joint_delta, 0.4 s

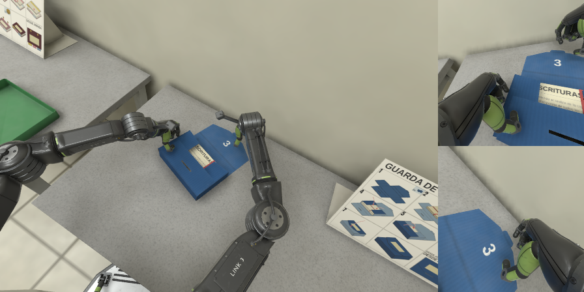R joints 94 39 -90 53 78 -65 27, 673 -346 38, -10 3 -99, 98 -17 -10, 34, tips 16 12 112, 16 79 109, 6 44 74, -10 40 66, -21 39 60. L joints 89 7 -85 67 -111 59 -112, 600 -110 38, -11 -39 -91, -99 10 8, 28, tips 16 -17 106, 16 -77 107, 6 -44 75, -10 -40 66, -21 -39 60. Torso joints 309. Base. Camera 144 -224 751, 55 -6 -83, 11 -98 14

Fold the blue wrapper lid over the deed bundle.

R462442518360517542413494t500505495i500497498m500500500r500500499l500500500 L489501489503484491507501t494501501i500500500m500500500l500500500 B500500500
